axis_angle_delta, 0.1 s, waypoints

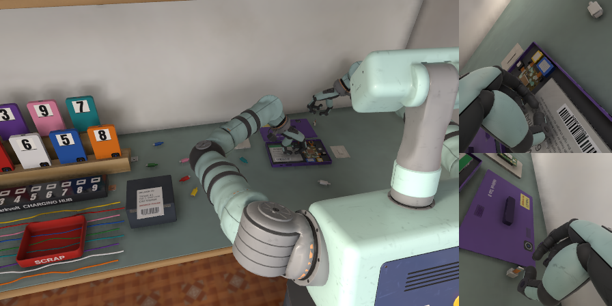R 735 -183 43, -4 11 -99, 50 86 7, 4, tips 15 27 90, 15 52 91, 6 36 62. L 577 -28 5, 0 0 -100, 13 99 0, 1, tips 14 -30 90, 16 -49 90, 5 -36 60. Base. Camera -176 375 683, 75 -18 -63, -23 -97 1

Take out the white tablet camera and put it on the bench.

right position: 0.2 0.1 -0.1; rotation: -0.49 -0.20 0.85 5.0; gripper: 0.4; thumb: 0.0 -0.1 0.0; index: 0.0 0.0 0.0; middle: 0.0 0.0 0.0
left position: 0.0 0.0 -0.1; rotation: 0.97 0.22 -0.02 0.7; gripper: 0.1; thumb: 0.0 0.0 0.1; index: 0.0 -0.1 0.0; middle: 0.0 0.0 0.0
base: 0.0 0.0 0.0
